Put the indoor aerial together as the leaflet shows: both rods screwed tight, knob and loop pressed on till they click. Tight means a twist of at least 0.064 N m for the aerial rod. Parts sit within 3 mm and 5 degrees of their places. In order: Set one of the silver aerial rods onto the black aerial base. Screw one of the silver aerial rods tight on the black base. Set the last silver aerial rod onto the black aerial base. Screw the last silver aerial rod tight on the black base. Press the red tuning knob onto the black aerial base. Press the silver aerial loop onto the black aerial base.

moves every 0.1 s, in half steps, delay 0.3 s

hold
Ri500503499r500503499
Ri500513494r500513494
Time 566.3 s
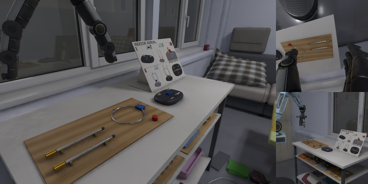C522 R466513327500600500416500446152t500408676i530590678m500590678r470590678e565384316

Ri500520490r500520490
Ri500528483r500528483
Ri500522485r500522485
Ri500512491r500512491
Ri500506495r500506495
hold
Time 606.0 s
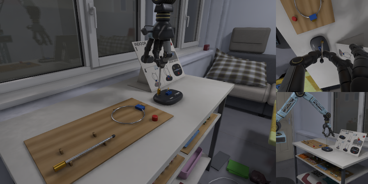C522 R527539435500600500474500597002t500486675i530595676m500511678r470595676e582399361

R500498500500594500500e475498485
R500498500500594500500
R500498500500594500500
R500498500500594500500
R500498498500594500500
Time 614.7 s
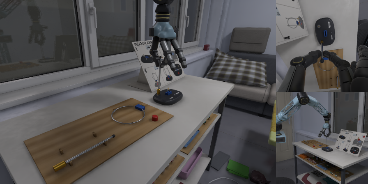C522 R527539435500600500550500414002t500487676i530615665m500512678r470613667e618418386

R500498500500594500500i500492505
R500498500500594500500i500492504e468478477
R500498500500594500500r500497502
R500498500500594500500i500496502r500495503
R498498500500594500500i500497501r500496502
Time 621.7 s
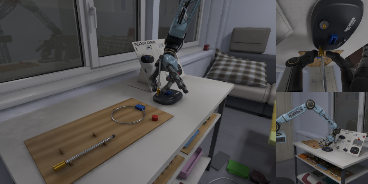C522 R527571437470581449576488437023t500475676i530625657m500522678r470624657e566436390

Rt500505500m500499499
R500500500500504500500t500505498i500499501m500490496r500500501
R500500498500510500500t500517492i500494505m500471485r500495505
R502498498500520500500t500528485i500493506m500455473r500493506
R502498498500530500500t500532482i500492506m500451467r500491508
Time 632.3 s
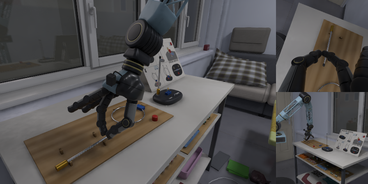C522 R479568345463586466415482549000t500488676i530624658m500508679r470623657e574415376

R496498497m500495498
R485494495496506497500t500498499i500501500m500502499r500499501
R468490487493512493500t500489500i500504496m500512500r500504497
R449486480488520487500t500485500i500506495m500517500r500506495
R438486473487524485500i500505496
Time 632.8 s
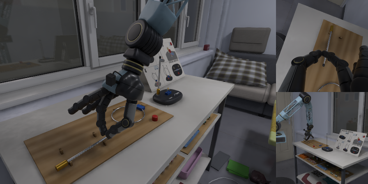C522 R479568345462586466415482550000t500488676i530618662m500508678r470618662e573415376

R444494476488522487500i500505496m500508500
R457502481491516492500
R479510492497508495500
R494510499
R500506500500500500500
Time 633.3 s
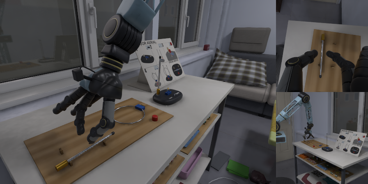C522 R464565339466587463425499566028t500474676i530624658m500525678r470624658e559414367

hold
hold
hold
hold
hold
hold
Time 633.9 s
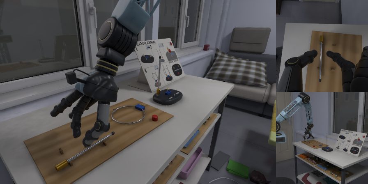C522 R463567339466587464426499567028t500473676i530625657m500525678r470624658e557415367

R502502498
hold
R500500500
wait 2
R500504498t500501500
R498512498t500504500m500496500
R497522495t500505500
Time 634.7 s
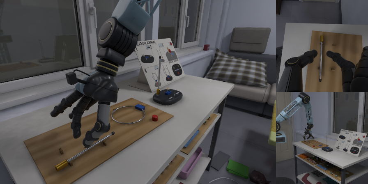C522 R464567339466587464426499567028t500473676i530625657m500525678r470624657e557415367

R495528495t500505500m500496500
R495530495t500504499i500499500m500495499
R497528495t500513495i500496503m500481493r500497502
R498524498t500501500i500501499m500499500r500500499
R500520500t500507498i500498502m500491497r500499501
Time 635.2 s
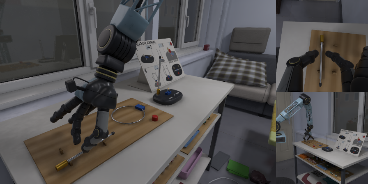C522 R463573338466587463426500567019t500478676i530624657m500520678r470624657e554420370

R500514502t500495502i500502498m500509503r500503498
R500508502m500506503
R500504500t500494502m500507503
hold
Rt500499500m500501500
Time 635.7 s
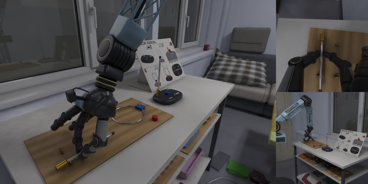C522 R462578338466587464426499567011t500482675i530623658m500516677r470624657e552423372

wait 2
R502502500t500503500m500496500
R502504500t500504500m500495500
Rm500495500
Rt500504500m500495500
Rt500504500m500495500
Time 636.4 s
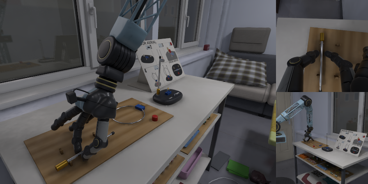C522 R462579337466587464426499567012t500481675i530624657m500516678r470624658e552424372

Rt500504500m500495500
Rt500501500m500497499
Rt500504498i500498502m500491496r500498501
Rt500508496i500495505m500486493r500494505
Ri500493506m500487494r500491507
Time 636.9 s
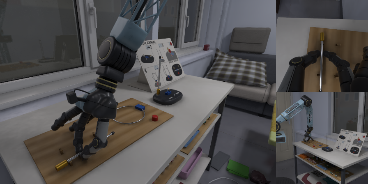C522 R463579337466587464426499567005t500484676i530624657m500512679r470624658e552424372

R500500500t500505498i500492506m500492496r500492506
R500492500t500503499i500492506m500495498
R502484500502498502500i500492506m500494497
R511472504503494505500t500504498i500492505m500491496r500500499
R524462511505490505500t500503499i500492505m500494498
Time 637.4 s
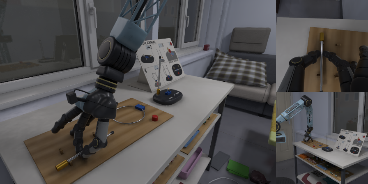C522 R462578338466587464426499567003t500484675i530615664m500511678r470609669e552423372

R548458524510480510500i500492505m500493497
R570464538513470515500t500505498i500492505m500492496r500504497
R581474545513466517500t500506498i500492504m500490496e592482529
R581484545511466516500t500507497i500493503m500489495r500505497e587486526
R579488544511468516500t500508497i500494503m500487495r500505497e588494528
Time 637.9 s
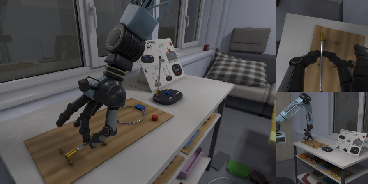C522 R472569343464587466417488555003t500484675i530603672m500511678r470604673e566416373

R576488550513470517500t500509496m500486494r500504497
R571488551513472517500
R567490550513474517500m500486494
R562490557515476519500r500496502
R557488562516476522500r500494503
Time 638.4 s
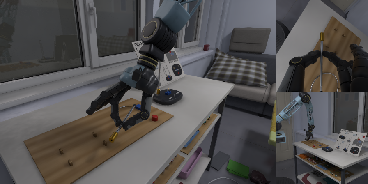C522 R493565356460585466409468526002t500485675i530595676m500510677r470607671e591414381

R554488564518476522500
R554488568520478520500r500495503
R555488572524478523500r500495503
R555488572526478524500
R556488577528478524500
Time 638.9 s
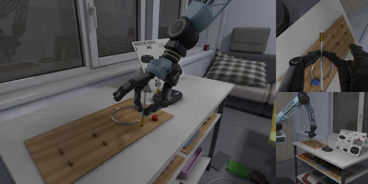C522 R507562371452582469414450500002t500485675i530595676m500510677r470602673e614418386

R558486579532478525500
R559486581536478526500
R562486586540478526500
R564486590544478525500
R558486595548478524500
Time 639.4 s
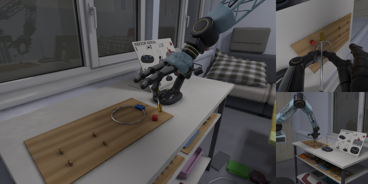C522 R524558394438576481433436463002t500485675i530595676m500510677r470598676e653431386

R547486599552478525500
R539486602555478523500
R530488604555480519500
R520488604556482515500
R516492603558484514500
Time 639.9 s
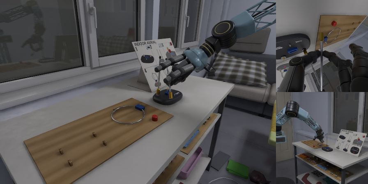C522 R539553421424565499459451423002t500485675i530595676m500510677r470598676e684454380

R515496597557486511500
R511502576545490509500
R506508550531496506500
R501510525516500503500
R498510508506500501500
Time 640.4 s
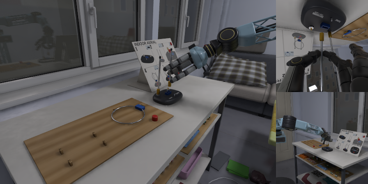C522 R543551446417553515476489404002t500485675i530595676m500510677r470598676e695477379

R498506502t500507498i500499500m500489496r500500499
R500502500500502500500t500504499m500494498
Rt500503499i500502499
Ri500504498
Ri500505498r500502499
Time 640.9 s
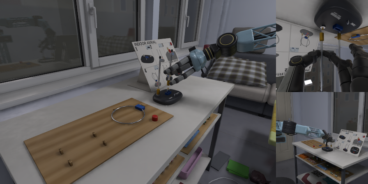C522 R544553452415550519478500403003t500485675i530594677m500511678r470597676e697487379

hold
hold
R500504498498500500500
R500508498496500501500
R500510498496500501500
R502508498496500501500
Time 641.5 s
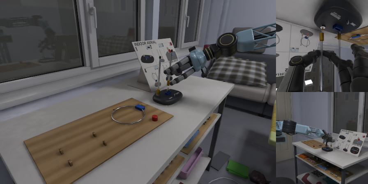C522 R544553452416550520477499403003t500484675i530599674m500511678r470599674e696486379

hold
R500502500
hold
R500500500
hold
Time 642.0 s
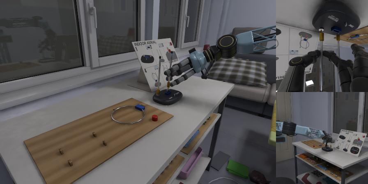C522 R544555451415550518477496403003t500484675i530599674m500511678r470599674e697489379

hold
hold
R500500502
R502500502
hold
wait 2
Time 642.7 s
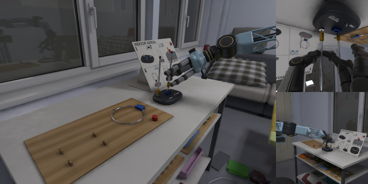C522 R544555451415550518477496403003t500484675i530599674m500511678r470599674e697489379

hold
R500498500
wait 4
R498502500
R498504500
R500506500
R500506500
